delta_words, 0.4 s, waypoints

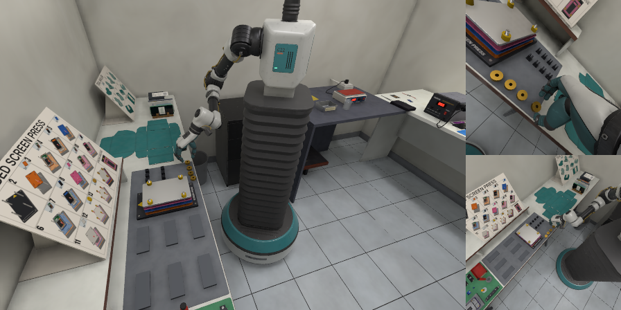R -209 663 859, 0 100 0, -88 0 -47, 39, tips 15 20 124, 24 74 125, 6 73 125, -10 40 66, -21 40 59. Base. Camera 702, 2 60 80, 100 -3 0

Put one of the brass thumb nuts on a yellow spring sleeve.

R down 26 close 1t500500500i500500500m500500500r500500500l500500500
